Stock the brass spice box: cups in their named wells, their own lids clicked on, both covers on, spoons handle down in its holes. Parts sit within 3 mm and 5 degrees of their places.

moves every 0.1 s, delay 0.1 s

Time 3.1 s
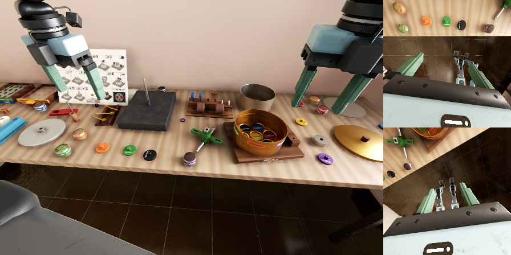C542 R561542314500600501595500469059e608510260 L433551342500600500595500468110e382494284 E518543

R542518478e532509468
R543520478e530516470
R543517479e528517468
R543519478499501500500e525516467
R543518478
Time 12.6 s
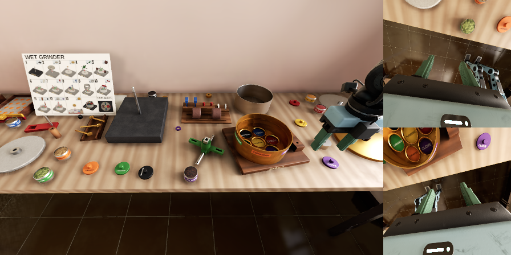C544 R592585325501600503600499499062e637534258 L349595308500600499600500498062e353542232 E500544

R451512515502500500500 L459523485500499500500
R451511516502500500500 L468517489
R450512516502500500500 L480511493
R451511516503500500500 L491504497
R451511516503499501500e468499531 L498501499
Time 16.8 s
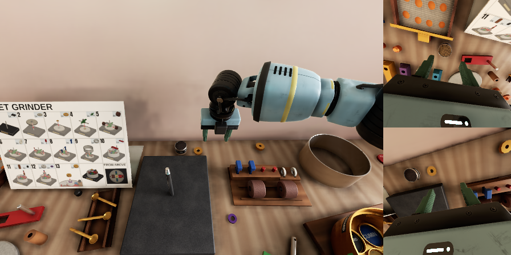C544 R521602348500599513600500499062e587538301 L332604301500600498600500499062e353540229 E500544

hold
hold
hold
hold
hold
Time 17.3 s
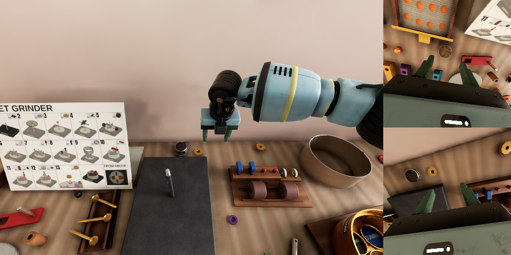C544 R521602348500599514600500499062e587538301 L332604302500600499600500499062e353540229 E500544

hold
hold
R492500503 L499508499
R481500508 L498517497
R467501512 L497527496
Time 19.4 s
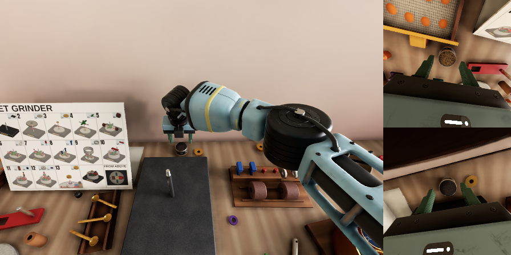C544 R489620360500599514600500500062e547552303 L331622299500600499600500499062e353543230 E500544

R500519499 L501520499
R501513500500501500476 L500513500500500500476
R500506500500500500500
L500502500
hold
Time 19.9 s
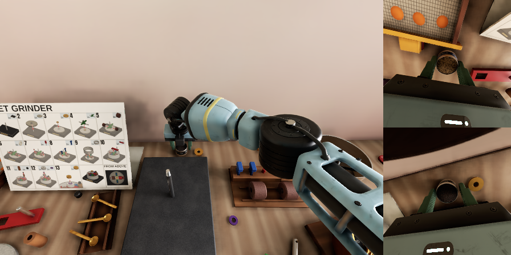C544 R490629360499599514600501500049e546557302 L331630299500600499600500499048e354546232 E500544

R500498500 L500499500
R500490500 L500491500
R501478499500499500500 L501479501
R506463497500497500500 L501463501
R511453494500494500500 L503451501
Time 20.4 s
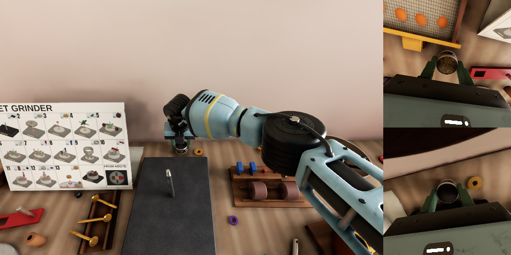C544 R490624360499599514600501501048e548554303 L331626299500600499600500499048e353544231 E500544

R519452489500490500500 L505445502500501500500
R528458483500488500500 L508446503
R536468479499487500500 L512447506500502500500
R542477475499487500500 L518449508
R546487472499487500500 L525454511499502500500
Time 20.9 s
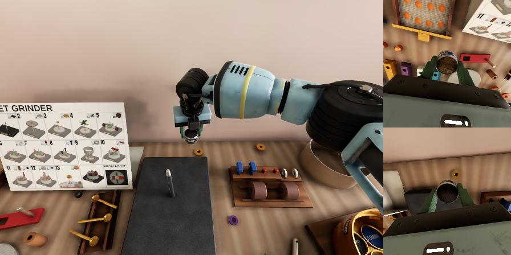C544 R502602353497599514598501519048e569540305 L335598301500600499600500497048e353537227 E500544

R548493471499487500500 L532460514499503500500
R548499471499486500500e554495482 L540472518500503500500
R547500472500486500500 L546484521500503500500
R548501471500487500500 L550493521500503500500
R548502471499487499500 L551499520500503499500
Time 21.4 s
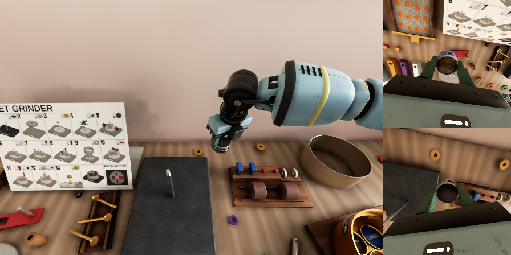C544 R527598337493599513590501543048e600536296 L353580309499600499600501493048e354543235 E500544

R548501471499487499500 L552500519500503499500e507514529
R547501471499487500500 L552500518e509513531
R546501472499489500500 L553499517500502500500e511510533
R543501474500492500500 L554500515500503500500e512504532
R533501480500495500500 L554500514500503500500e512496530
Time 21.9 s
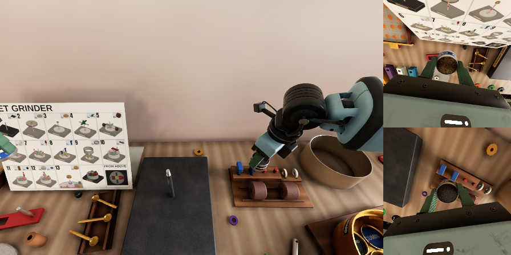C544 R552598321491599511578501563048e625537277 L382579319500600499599500488048e358550251 E500544

R522500487 L554500513500503500500e513492530
R510501494 L553500511500503500500e515492531
L553500510e517491531
R500500500 L554500508500502499500e518488530
L555499506500503500500e521489531
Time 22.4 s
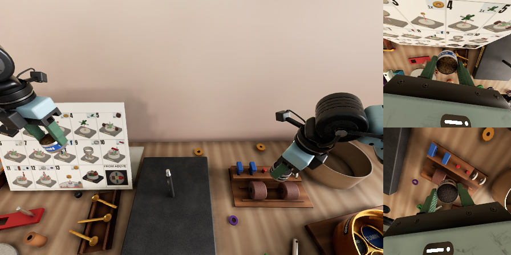C544 R563599315490599510575501566048e633538267 L411579325499600499599501483048e366546268 E500544

L555500504500503500500e524489531
L555500504500503499500e527491530
L554500502500503500500
L555500501500502500500e532493529
L555500500500502500500e533488527
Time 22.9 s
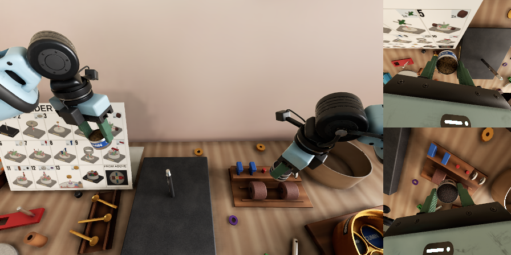C544 R563599315490599511575500566048e633538267 L441580327499600499598501478048e381542285 E500544

L555499498501503500500e536490525
R500499500 L555500496501503499500e539496524
L555500495500502499500e541498522
L554501494500502500500e543498520
L555499493501503500500e545497517
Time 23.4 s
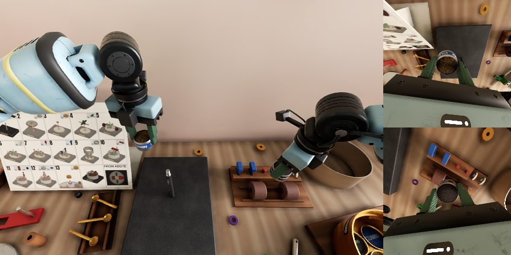C544 R563599315490599510575501566048e633538267 L471580325499600499597500474048e402538299 E500544

L555502491500503500500e545499514
L554503491500503499500e545499511
L551512491
L546522491500501500500
L535534493500501500500
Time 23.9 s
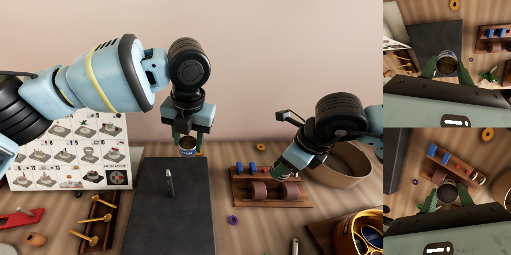C544 R563599315490599510575500566048e633538267 L501582321499600499595500469048e427537306 E500544

L523540496
L512535498500501499500
L504524499
L500511500
hold
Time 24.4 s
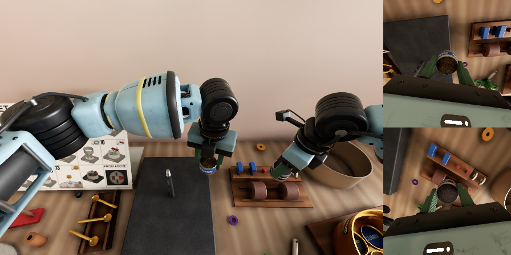C544 R563599315490599510575501566048e633538267 L512599318499600499595500468048e437547306 E500544

L500500500
hold
hold
B499498500
B498496500
B498493500
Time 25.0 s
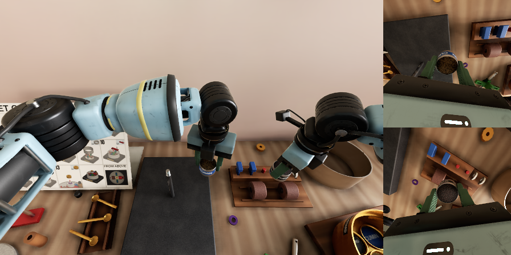C544 R563598315490599510575500566048e633538267 L512600318500600499595500468048e437548306 E500544

B497490500
B496486500
B495484500
B494481500
B493478500
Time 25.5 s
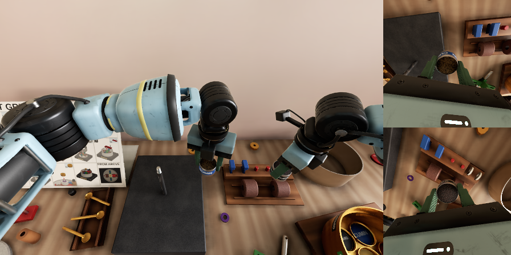C544 R563599315490599510575501566048e633538267 L512600318500600499595500468048e437548306 E500544

B492476500
B491474500
B490472500
B490469501
B489467501
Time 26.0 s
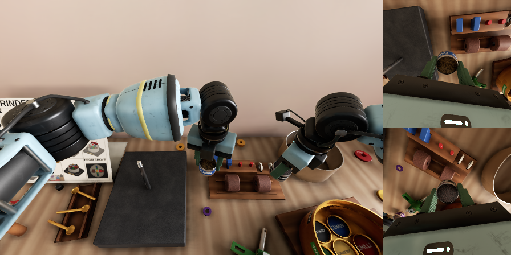C544 R563598315490599510575500566048e631538267 L512600318500600499595500468048e435548307 E500544

B489466500
B489465500
B488464500
B487462500
B487461500
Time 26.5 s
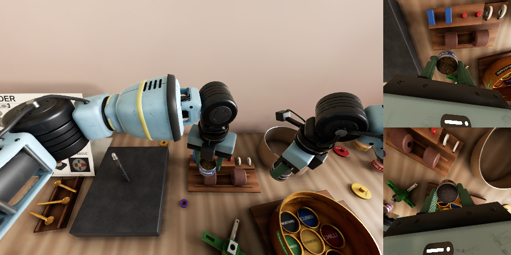C544 R563599315490599510575501566048e633538267 L512600318500600499595500468048e437548306 E500544

B487461500
B487461500
B487461500
B488461501
B488461501
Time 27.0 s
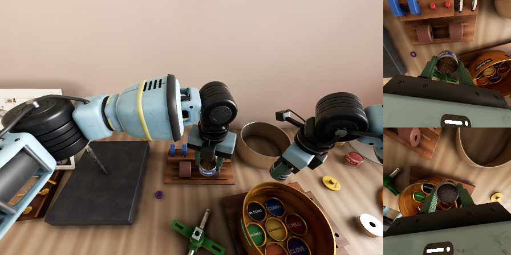C544 R563599315490599510575501566048e631538267 L512600318499600499595500468048e435548307 E500544

B487461500
B487462500
B488464500
B489465500
B489466500
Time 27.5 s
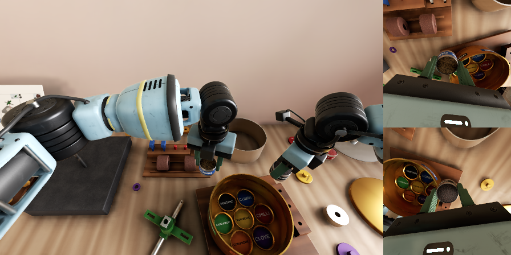C543 R563598315490599511575500566048e633538267 L512600318499600499595500468048e437548306 E500544

B490468500
B490470500
B491472500
B491475501
B492477500
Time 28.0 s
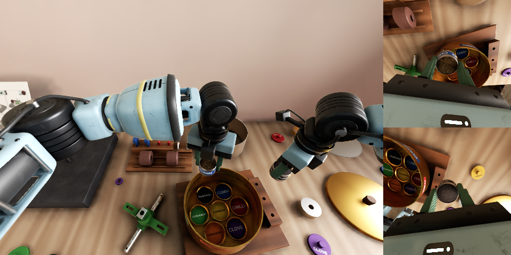C543 R563599315490599511575501566048e631538267 L512600318499600499595500468048e435548307 E500544

B493479500
B494482500
B495485500
B496487500
B497490500
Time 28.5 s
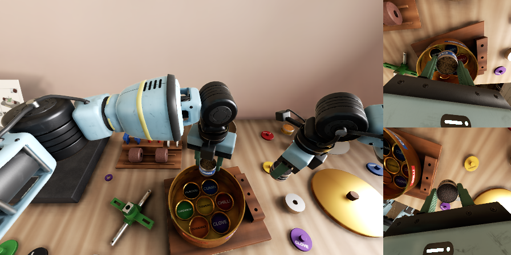C544 R563599315490599510575501566048e633538267 L512600318499600499595500468048e437548306 E500544

B498493500
hold
hold
hold
hold
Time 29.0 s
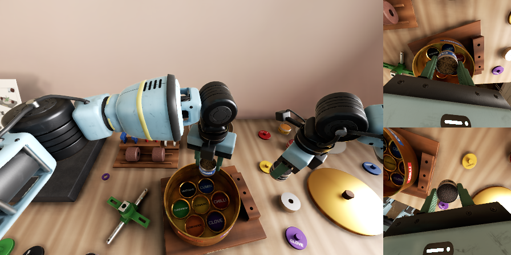C544 R563599315490599510575501566048e633538267 L512600318499600499595500468048e437548306 E500544

hold
hold
hold
hold
L502508497
L503519494501501499500
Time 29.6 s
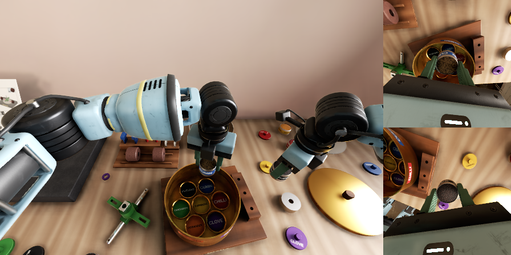C544 R563599315490599510575501566048e633538267 L512600318500600499595500468048e437548306 E500544

L502533495
L501542498
L500542499
L500535500
L500523500
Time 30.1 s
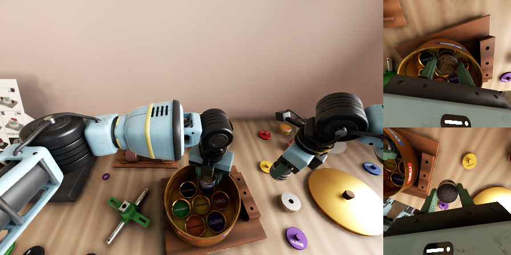C544 R563599315490599510575501566048e633538267 L513618316500600499594500467048e437558305 E500544

L500514499e501504499
L500506500
L500502501500500500510
L500501500500500500507
hold
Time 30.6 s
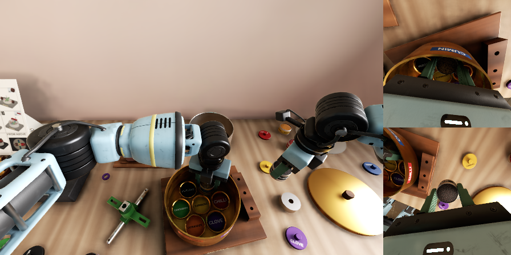C544 R563599315490599510575501566048e633538267 L513625316500600500594499467057e438561304 E500544

hold
R499500500 L500498500
R494500500 L500489500
R487500500 L498479500
R476499499 L492467499
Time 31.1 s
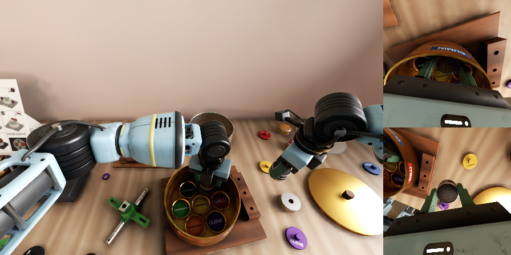C544 R562599315490599510575501566048e632538268 L513623316500600500594499467055e438560304 E500544

R467499499 L484460496500500500507
R461499499 L469466492
R458500499 L456477489e456486497
R457500499e469496529 L449487487499500500500e449490492
R458499499e467495528 L446493486e447495487
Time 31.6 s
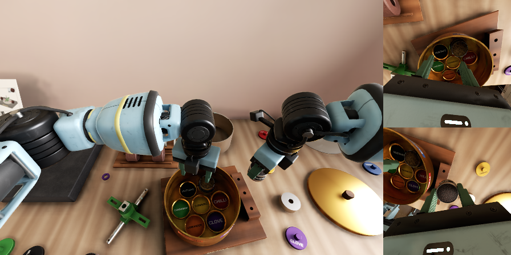C544 R544598315490599510575500566048e621538281 L500606313501600500594499467062e424552305 E500544

R458499499 L446497486e447498483
R458500499 L446499487e448498479
R458500500 L446499487500501500500
R458500499 L446500486
R458500499 L446500486
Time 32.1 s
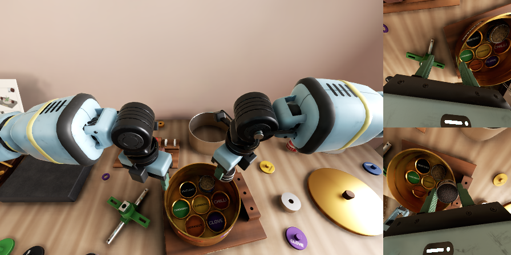C544 R519598314490599510575501566048e598537297 L468604305501600500594499466062e389550291 E500544

R459501499 L447500487499501501500
R463503499 L447501487
R468504499 L446501486e459492452
R477505500 L446500486
R487505500 L447499486
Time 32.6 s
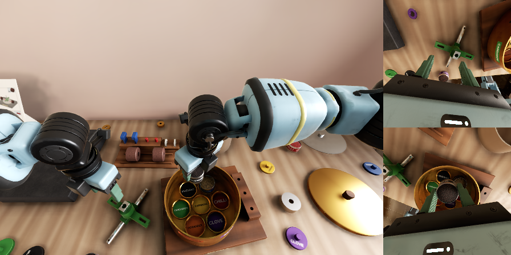C544 R499600314490599510575501566048e580538303 L439604298501600499594499465062e366547267 E500544

R495504500 L447500486500501500500
L447500487
L446500487
L446500487
L446500487
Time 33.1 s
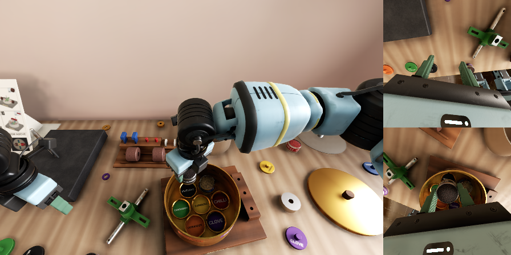C544 R496601314490599510575501566048e579539303 L412604292501600500593499464062e355544241 E500544

L446500486500501501500
L446500486e500494455
L447500487
L446500487
L446500486
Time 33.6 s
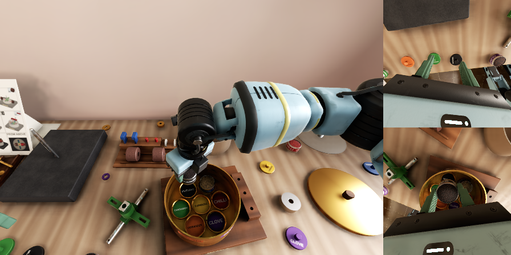C544 R496601314490599510575501566048e579539303 L380604284500600500593500464062e354539211 E500544

L447500486500501500500e505498475
L447499486
L446500487500501501500
L446500487
L446500487e502500493
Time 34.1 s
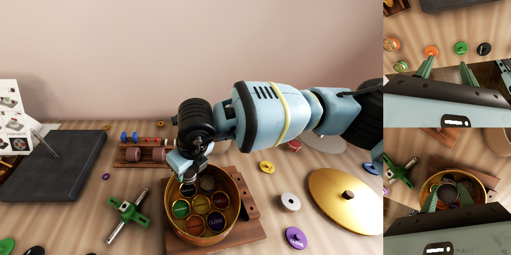C544 R496601314490599510575501566048e579539304 L350604277500600500593500462062e356537201 E500544

L446500486e500503499
L447501486500501500500e499502503
L447502487e498502507
L448506487e497503511
R500499500 L449512488e497504514
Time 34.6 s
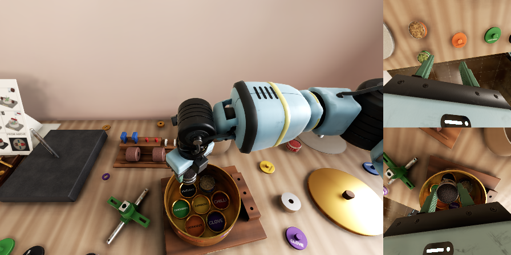C544 R496601314490599510575501566048e579539303 L321604270500600500592499462062e355538203 E500544

L456523490
L465531492
L479529495
L491522499
L498511500
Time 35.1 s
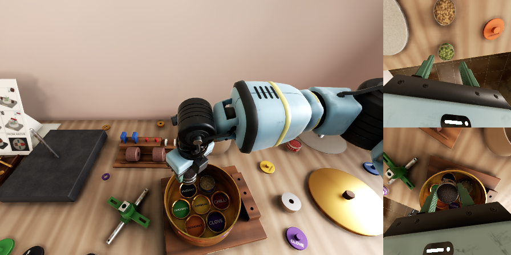C544 R497601314490599510575501566048e579539303 L303617265500600500592499462062e354541212 E500544

L500503500500500501500
hold
hold
hold
hold
L501501501
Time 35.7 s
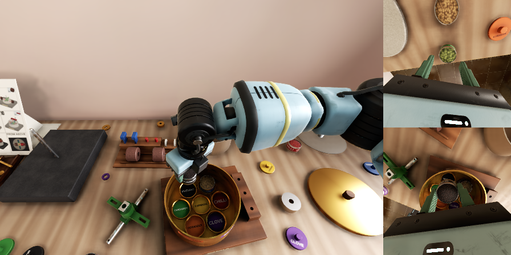C544 R497601314490599510575501566048e579539303 L302618265499600500592500461062e354541212 E500544

hold
hold
hold
R500508500
R500518501
R500530502e497513500
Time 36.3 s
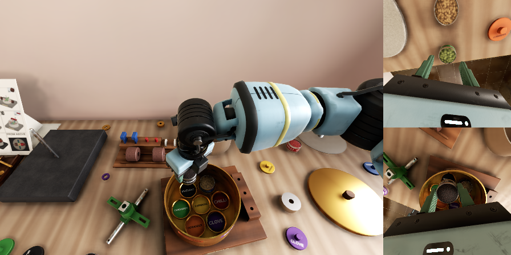C544 R497602314490599510575501566048e579540303 L303619265499600500592500461062e354541212 E500544

R500538501
R500537501
R500531500
R500520500
R500512500
